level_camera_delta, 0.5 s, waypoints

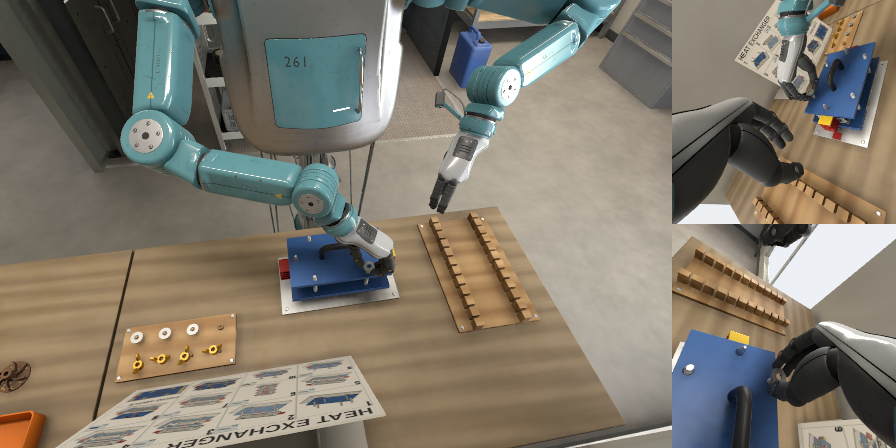R 78 606 368, 0 100 0, 94 0 -35, 16, tips 15 31 124, 24 62 125, 6 62 124. L 226 520 479, 0 100 -1, 43 1 90, 32, tips 15 -23 124, 24 -70 125, 7 -70 125. Base. Camera 733, 1 79 62, 100 -2 0

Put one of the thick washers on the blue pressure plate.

R499511500t500499500i500501500m500501500 L500500500500500500499t500500500i500501500m500500500 B500500500
